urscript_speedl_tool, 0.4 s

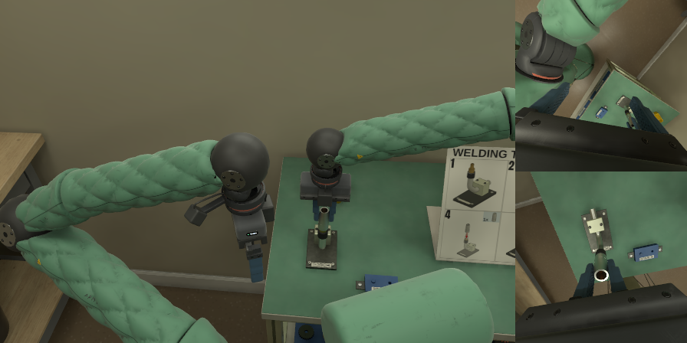R 106 859 760, 0 100 0, 99 0 -13, 24. L -55 678 529, 0 100 0, -20 0 98, 110. Camera 1038, -4 68 73, 100 6 0

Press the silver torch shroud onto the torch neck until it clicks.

speedl(in_tool([-0.003, 0.001, 0.044, 0.00, 0.00, 0.00]), a=5) # right
rq_move(255) # right
speedl(in_tool([0.000, -0.002, -0.001, 0.00, 0.00, 0.00]), a=5) # left
rq_move(1) # left
